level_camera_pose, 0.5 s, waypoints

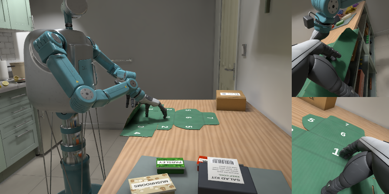R 39 362 1180, 14 94 32, 96 -5 -27, 88, tips 17 -3 126, 21 101 126, 5 99 125. L -103 329 1285, -12 94 -32, -43 24 87, 96, tips 15 10 124, 21 -101 126, 4 -104 125. Base. Camera 1230, -1 21 98, 100 4 0
R510590545514594532596495473088t500500500i500500500m500500500 L474582571488594468457524587096t500500500i500500500m500500500 B500500500

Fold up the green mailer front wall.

R509592545513594531596496473090t498497499i500499500m499502500 L477585570487591460445527579096t500499500i500499499m498500500
